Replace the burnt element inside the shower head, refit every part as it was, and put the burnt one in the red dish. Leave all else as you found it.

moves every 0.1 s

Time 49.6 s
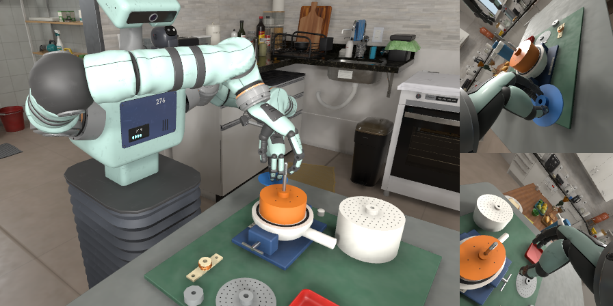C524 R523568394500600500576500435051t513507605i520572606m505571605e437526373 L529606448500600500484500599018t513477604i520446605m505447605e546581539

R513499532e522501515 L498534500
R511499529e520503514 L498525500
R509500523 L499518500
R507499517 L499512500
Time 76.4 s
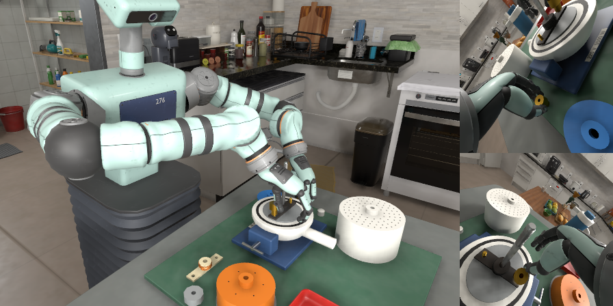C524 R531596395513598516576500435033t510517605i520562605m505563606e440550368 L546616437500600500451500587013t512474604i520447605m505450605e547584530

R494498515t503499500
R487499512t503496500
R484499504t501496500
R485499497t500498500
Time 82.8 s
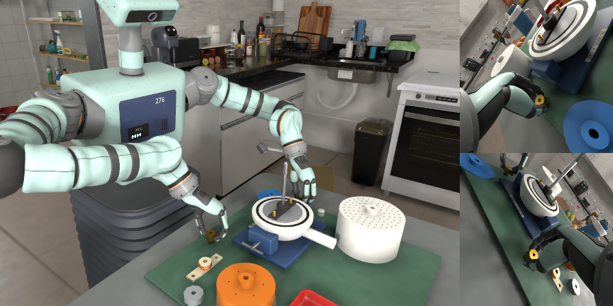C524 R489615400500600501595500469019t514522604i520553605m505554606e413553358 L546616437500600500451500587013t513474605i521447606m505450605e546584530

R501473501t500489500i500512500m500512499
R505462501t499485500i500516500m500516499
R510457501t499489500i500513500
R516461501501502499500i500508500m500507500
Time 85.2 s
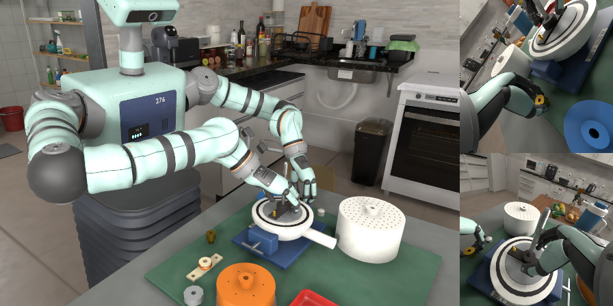C524 R528599406530588536576500435039t513513605i520565605m505565605e434559364 L546616437500600500451500587013t513474605i521447606m505450605e547584530

R500504502t500504500i500495500m500495500
Rt500504500i500495500m500495500
R499499501t500504500i500495500m500495500
Rt500504500i500495500m500495500
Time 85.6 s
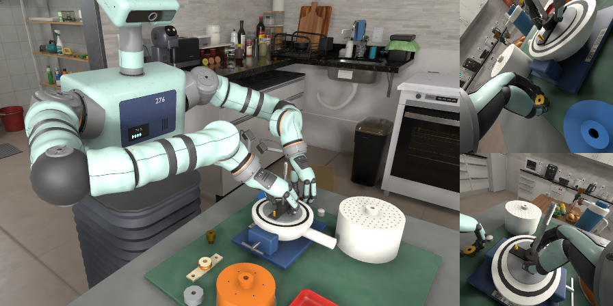C524 R528600406530588536576500435030t513517605i520559605m506560605e434560365 L546616437500600500451500587013t513474605i521447606m505450605e546584530

Rt500505500i500495500m500495500
Rt500505500i500495500m500495500
Rt500505500i500495500m500495500
Rt499500500i500495500m500499500
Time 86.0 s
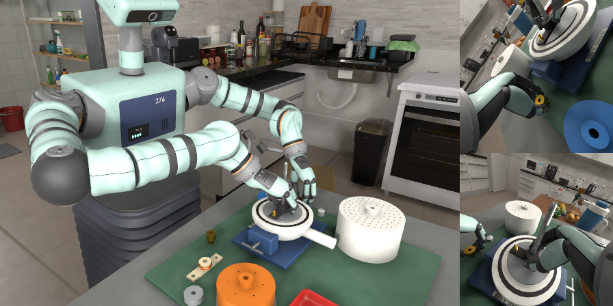C524 R528600406530588536576500435020t513521605i520553606m506554606e434560365 L546616437500600500451500587013t513474605i521447606m505450605e546584530

Rt500505499i499498499m500498499
Rt500510497i499497498m499496498
R499496500t501515496i499496498m499495498
R499484500t501513497
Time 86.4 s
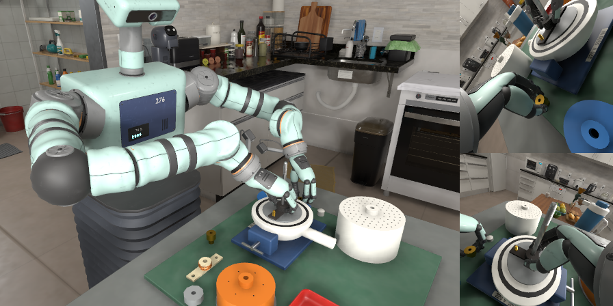C524 R528600406530588536576500435018t513522604i520553605m505553605e434560365 L546616437500600500451500587013t513474605i521447606m505450605e546584530

R499471500t501513497i499494499m500494498
R499461500
R499456500e501479501
R499454500
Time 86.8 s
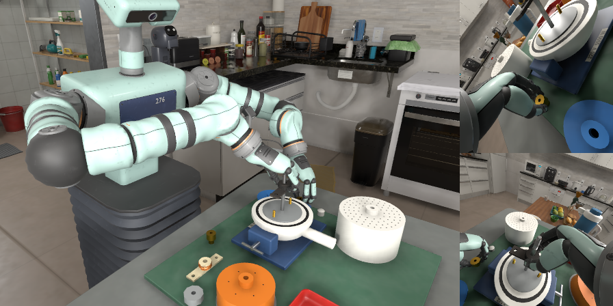C524 R528587406530588536576500435018t513522605i520552605m505553605e434551365 L546616437500600500451500587013t513474605i521447606m505450605e547584530

R499454500
R499455500 Lt503488496i498509497m500503499
R499459497
R499473485501502500500
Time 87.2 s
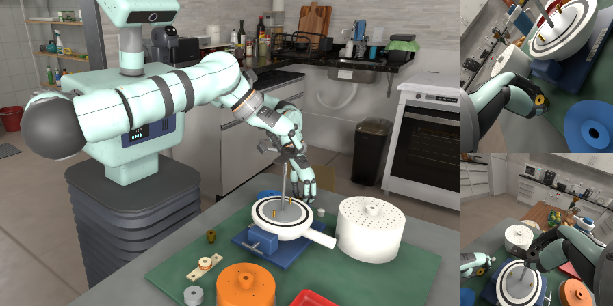C524 R528566406530588536576500435018t513523605i520552606m505553605e434540366 L546616437500600500451500587013t513475604i520447605m505450605e547584530

R499489471501503501500
R500500460501504501500
R500505453501504501500
R500506450501504502500
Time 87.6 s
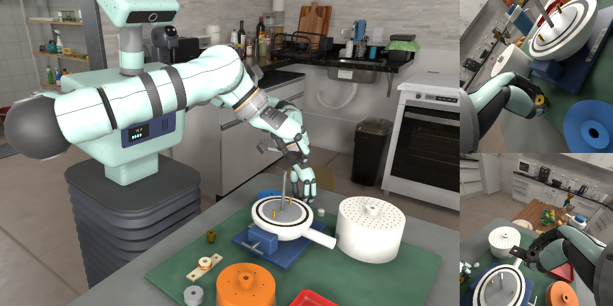C524 R529564389531588536573503431018t513523605i520552606m505553605e429541364 L546616437500600500451500587013t513475604i520448605m505450605e547584530

R500506451502505502500
R500506451501505502500
R501506452501505501500
R501508453501505501500
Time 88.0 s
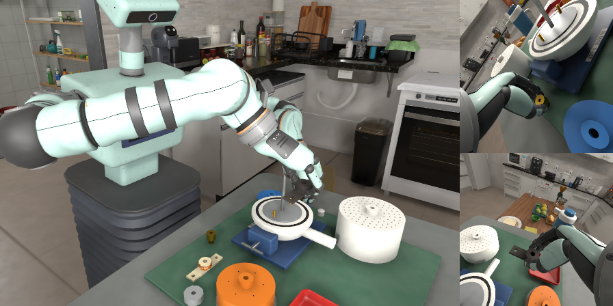C524 R529568367530588536568507427018t513523605i520552606m505553605e427544363 L546616437500600500451500587013t513475604i520448605m505450605e547584530

R501512453501505502500
R500520457501505502500
R500527462501505502500
R500536471
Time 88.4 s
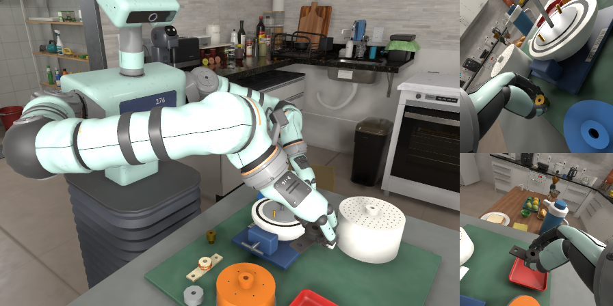C524 R530577347530588537562511422018t513523604i520552606m505553605e429548363 L546616437500600500451500587013t513475604i520448605m505450605e547584530

R500543481
R500546490e503530501
R499544497
R499535500
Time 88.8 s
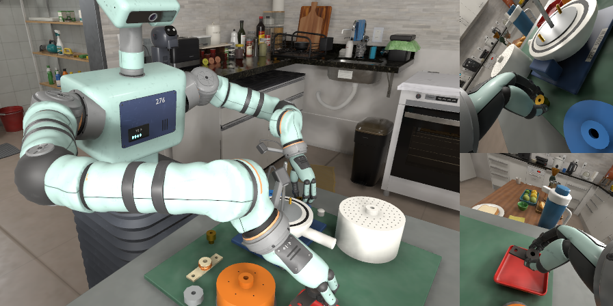C524 R530594341530588536561511422017t513523604i520552606m505553605e430560363 L546616437500600500451500587013t513475604i520448605m505450605e547584530

R499525501
R499512501
R499502501 Lt501488496
hold
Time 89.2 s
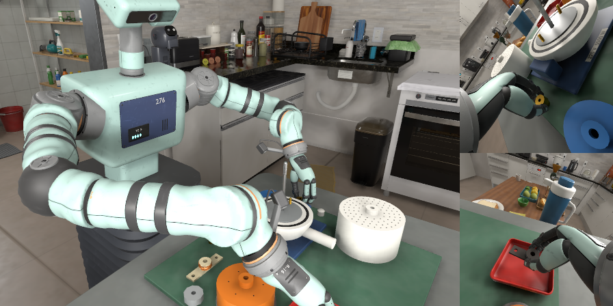C524 R530604341530588536561511422017t513523604i520552606m505553605e430564363 L546616437500600500451500587013t513475604i520448605m505450605e547584530

hold
hold
hold
hold
R499498502
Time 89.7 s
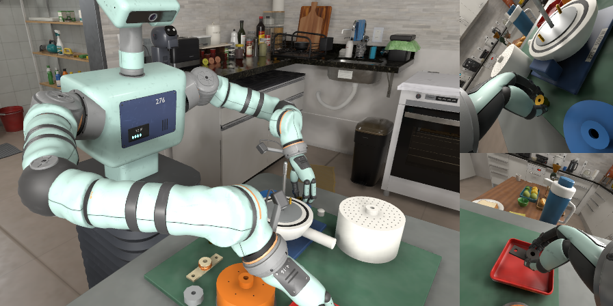C524 R530604341530588536561511422017t513523604i520552606m505553605e430563363 L546616437500600500451500587013t512475604i520448605m505450605e547584530

hold
hold
hold
R499509500
R499520500
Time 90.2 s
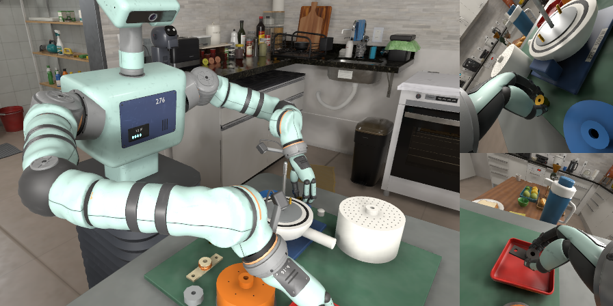C524 R530606341530588536561511422017t513523604i520552606m505553605e430564363 L546616437500600500451500587013t512475604i520448605m505450605e547584530

R499523501
R498520501
R498515501500501499500
R499509501
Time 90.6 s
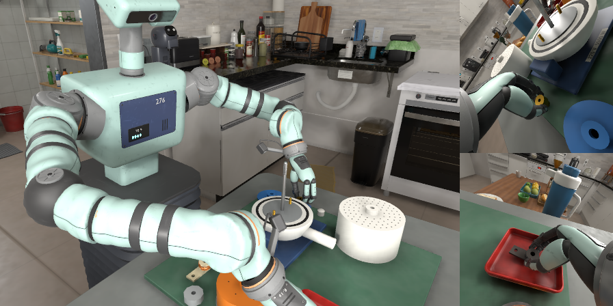C524 R530615341531588536561511421017t513523604i520552606m505553605e430569364 L546616437500600500451500587013t512475604i520448605m505450605e547584530

R499504501500500500500
R499500501
hold
hold
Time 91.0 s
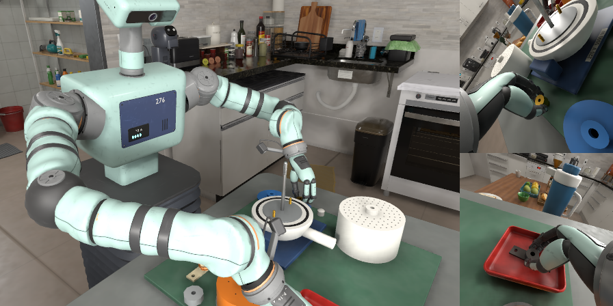C524 R530616341531588536561510421017t513523605i520552606m505553605e430570364 L546616437500600500451500587013t512475604i520448605m505450605e547584530

R499500501t500506499i500497499m500497499
R499500501500501501500t500501500i500501500m500500501
Rt500499500m500501500
R499499501500499500500t500499500i500502500m500502500
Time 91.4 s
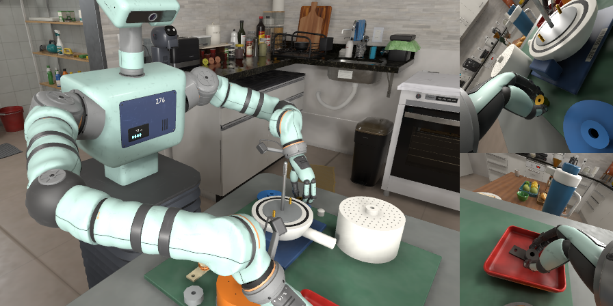C524 R530616341530588535560511421021t513520605i520553606m506554605e430570364 L546616437500600500451500587013t512475604i520448605m505450605e547585530

R499498501t500499500i500502500m500503500
R499495501t500498499i500503500m500504500
R499484501t500492499i500510500m500511500
R499471501t500488500i500515500m500514500
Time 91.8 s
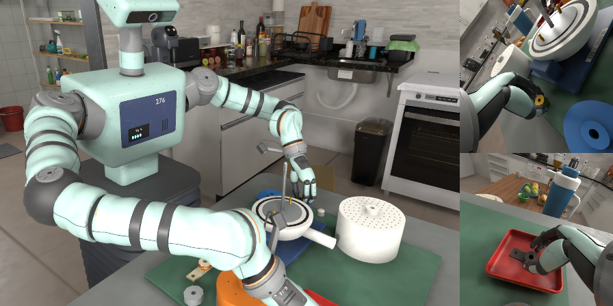C524 R530612341530588536561511422033t513515604i520560606m506561605e430568364 L546616437500600500451500587013t512475604i520448605m505450605e547584530

R498459502t500488500i500514500m500514500
R495452503t500493500m500508500
R485455510500499499500
R474464518499497499500
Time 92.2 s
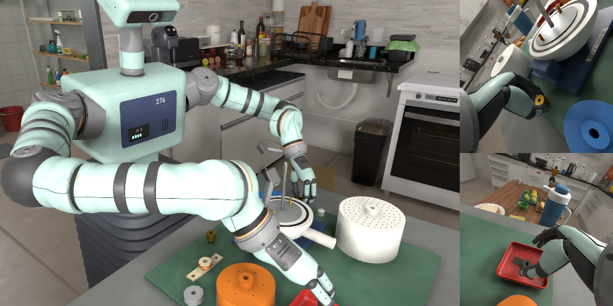C524 R526594344531588535562510422052t513507604i520571606m506572605e426558361 L546616437500600500451500587013t512475604i520448605m505450605e547584530

R465478524499495498500e463494488
R460491529499494498500
R457498530499494498500 Lt503488497
R457499531499495498500
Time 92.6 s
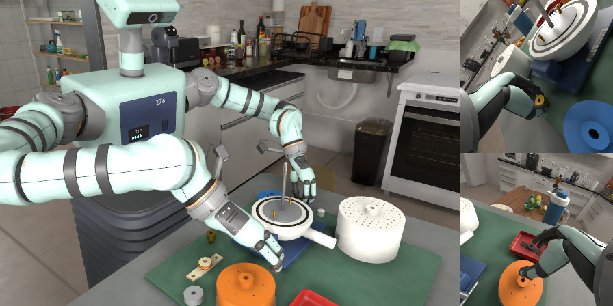C524 R509590357532588535568505427053t513506604i520572606m506572605e406556357 L546616437500600500451500587013t513475604i520448605m505450605e547585530

R457499531499494499500
R458500531499494499500
R458503531499493498500
R460509529499493498500
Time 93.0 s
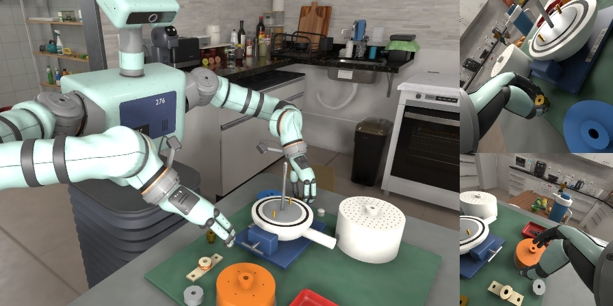C524 R490591370531588535574500433053t513506604i520572606m506572605e387553357 L546616437500600500451500587013t513475604i520448605m505450605e547585530

R469522523
R479534516500498500500
R489534509
R496526504
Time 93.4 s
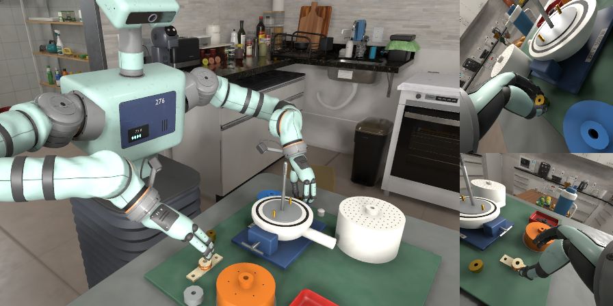C524 R483604376531588535576499435053t513506604i520572606m506572605e379556359 L546616437500600500451500587013t513475604i520448605m505450605e547585530

R499513501
hold
R499499501
hold
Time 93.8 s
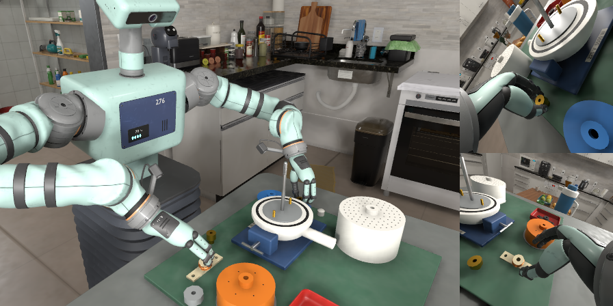C524 R483607376531588536576500435053t513506604i520572606m506572605e379558359 L546616437500600500451500587013t513475604i520448605m505450605e547585530

R500500502t500504500i500498500m500497500
R503507504t500506500i500496500m500495500
R505514507
R506517509t500505500i500496500m500495500
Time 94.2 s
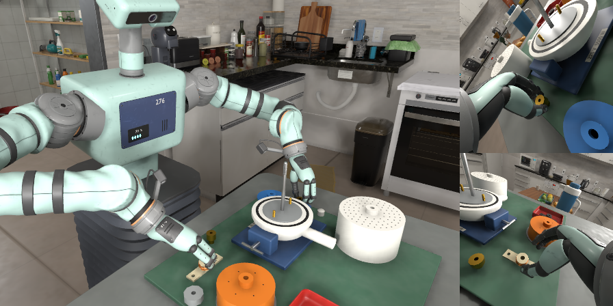C524 R484611378531588536576500435044t513511604i520568606m506567605e381561358 L546616437500600500451500587013t513475604i520448605m505450605e547585530

R506518509t500504500i500495500m500495500
R505514507t500504500i500495500m500495500
R503509505t500504500i500494500m500495500
R501504503t500504500i500494500m500495500
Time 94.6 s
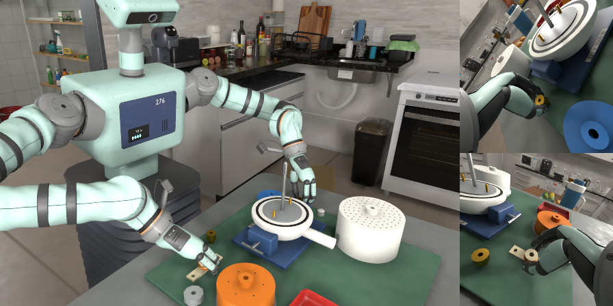C524 R486617380531588536576500435032t513516604i520562606m506561605e384567358 L546616437500600500451500587013t513475604i520448605m505450605e547585530

R500501502t500504500i500494500m500495500
Rt500504500i500494500m500495500
Rt500504500i500493500m500495500
Rt500504500i500493500m500495500
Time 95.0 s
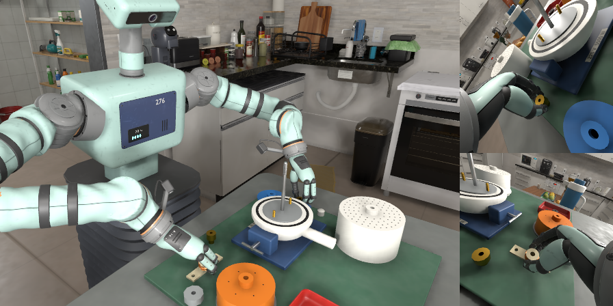C524 R487618380531588536576500435021t513520605i520554606m506555605e385568358 L546616437500600500451500587013t513475604i520448605m505450605e547585530

Rt500504500i500493499m500495500
Rt500501500i500498499m499500500
Rt500506499i499497499m500499499
Rt501512497i499496498m500497498
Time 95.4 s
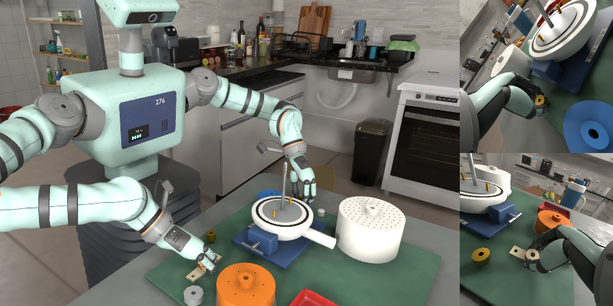C524 R487618380531588536576500435019t513521605i520552606m505554605e385568358 L546616437500600500451500587013t513475604i520448605m505450605e547585530

Rt501513496i499494498m500495498
R499496500t501512497
R499484500t501512497i499493498m499494498
R499469501
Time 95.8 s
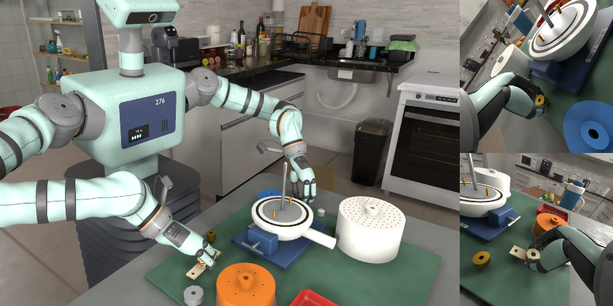C524 R486613380531588536576500435017t513523604i521551605m505554605e384566358 L546616437500600500451500587013t513475604i520448605m505450605e547585530

R500456501
R500447501
R500444501
R501444502
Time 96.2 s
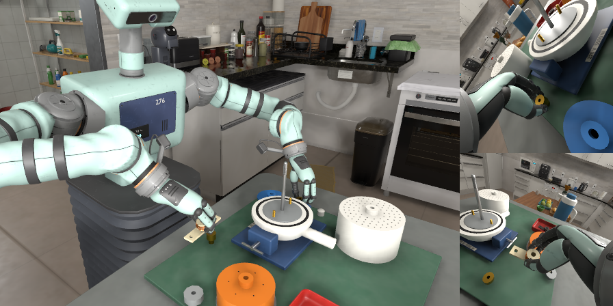C524 R487590380531588535576499435017t513523604i521551605m505553605e383554358 L546616437500600500451500587013t513475604i520448605m505450605e547585530

R506446505
R513449510
R524457516
R534467522
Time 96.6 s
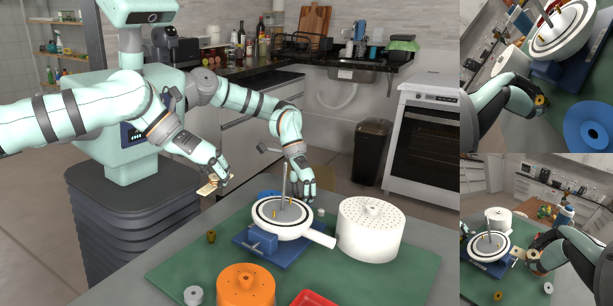C524 R495570385530588536576500435017t513523604i521551605m505553605e393546357 L546616437500600500451500587013t513475604i520448605m505450605e547585530

R541479527
R544489529
R545495530
R544498530
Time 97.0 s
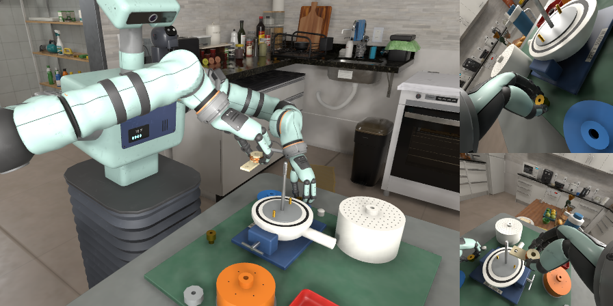C524 R515566398530589536576500435017t513523604i521551605m505553605e417543360 L546616437500600500451500587013t513475604i520448605m505450605e547585530

R542499528
R537500525
R523506515
R508511506 Lt501488497m501503499
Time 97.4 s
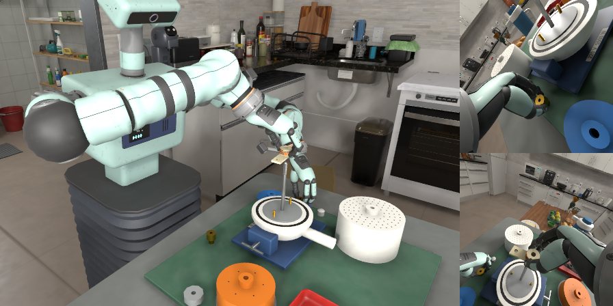C524 R529568407530589535576500435017t513523604i521551605m505553605e434543366 L546616437500600500451500587013t513475604i520448605m505450605e547585530

R500508501
hold
hold
R499499500
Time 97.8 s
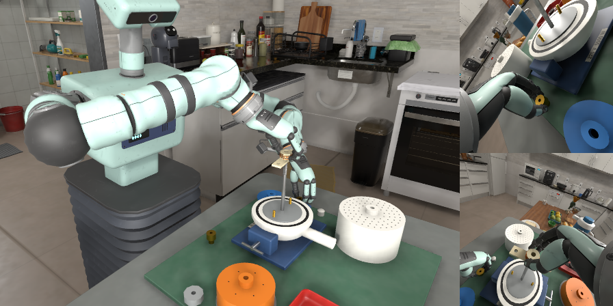C524 R529569407531588536576500435017t513523604i521551605m505553605e435544366 L546616437500600500451500587013t513475605i520448605m506450605e547585530

hold
hold
R499499499
hold
R498499500
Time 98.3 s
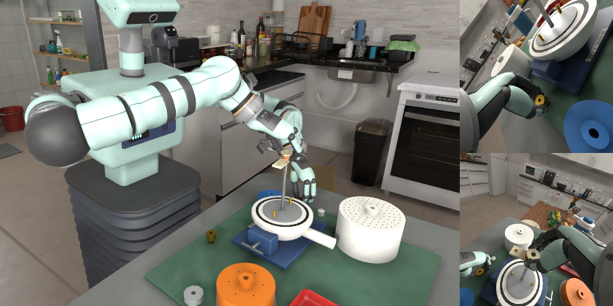C524 R529570406531588536576500435017t513523604i521551605m505553605e435544366 L546616437500600500451500587013t513475605i520448605m506450605e547585530

R498499500
hold
hold
R499499501500503500500
R499500501500505500500
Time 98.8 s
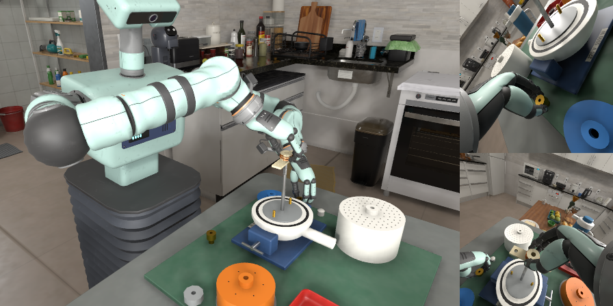C524 R529570406531588535575500434017t513523604i521551605m505553605e435544366 L546616437500600500451500587013t513475605i520448605m506450605e547585530

R499500501500505500500
R499500501500504500500
R499503501
R498506501500501500500
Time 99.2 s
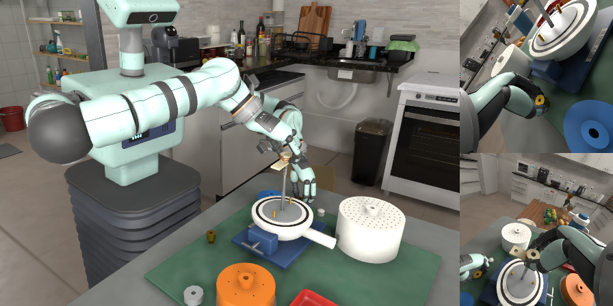C524 R529571406533588533571500430017t513523604i521551605m505553605e436544367 L546616437500600500451500587013t513475605i520448605m506450605e547585530

hold
Lt503488496
hold
hold
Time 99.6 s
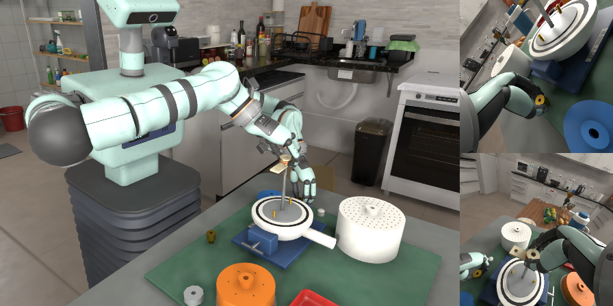C524 R528572407533588533571500429017t513523604i521551605m505553605e436544367 L546616437500600500451500587013t513475604i520448605m506450605e547585530

hold
R499506500
R499513500
R499515500
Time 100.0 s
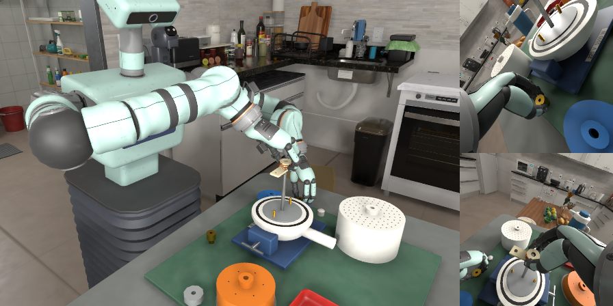C524 R529575406533588533571500429017t513523604i521551605m505553605e436546366 L546616437500600500451500587013t513475604i520448605m506450605e547585530

R499513500
R499507500
hold
hold
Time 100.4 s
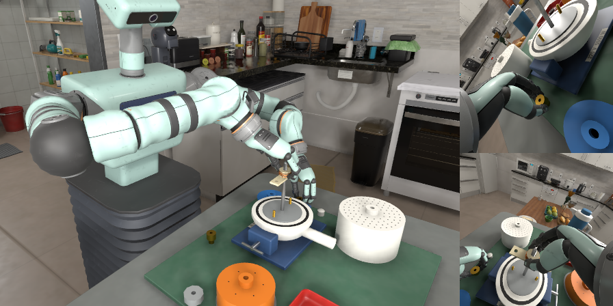C524 R529579406533588533571500429017t513523604i521551605m505553605e436548366 L546616437500600500451500587013t513475604i520448605m506450605e547585530

hold
R498509501
R498520501
R499526500
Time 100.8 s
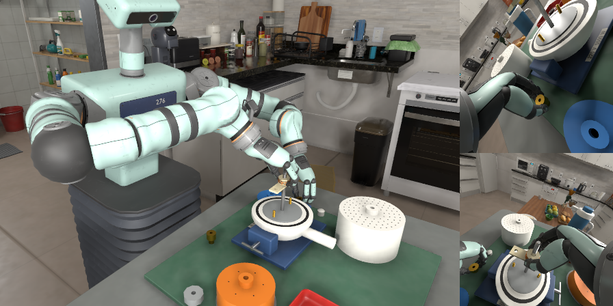C524 R529586407533588533571500429017t513523604i521551605m505553605e436551366 L546616437500600500451500587013t513475604i520448605m506450605e547585530

R499529500i498493498m501494498
R499524500
R499515500
R499507501
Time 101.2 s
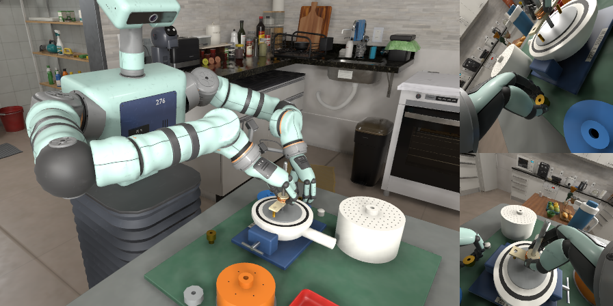C524 R529595406533588533571500429017t513522604i520551605m506553605e436557365 L546616437500600500451500587013t513475604i520448605m506450605e547585530

hold
hold
R498498500
hold
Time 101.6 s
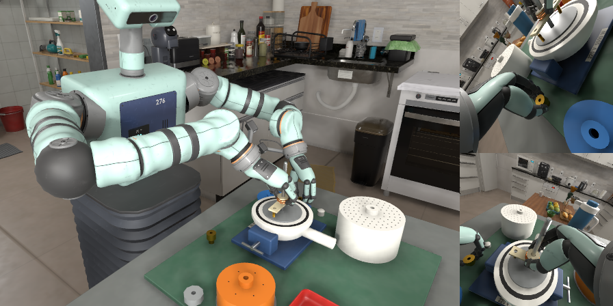C524 R528596407533588533571500429017t513522604i520551605m506553605e436557365 L546616437500600500451500587013t513475604i520448605m506450605e547585530

R499499500500498500500
R499501500500496500500
R499502500
R499501500
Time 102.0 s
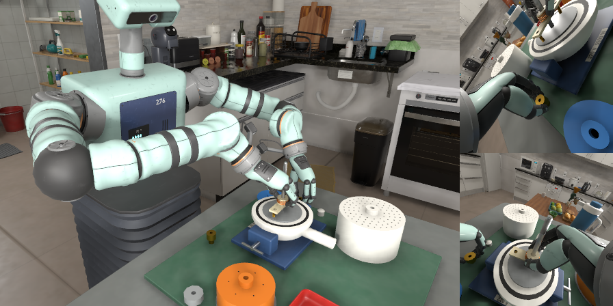C524 R529597407532588534573500432017t513522604i520551605m506553605e435558365 L546616437500600500451500587013t513475604i520448605m506450605e547585530

R499500500500504500500
R498500501500507500500
R499500501500503499500
R499499500500497499500e498507500
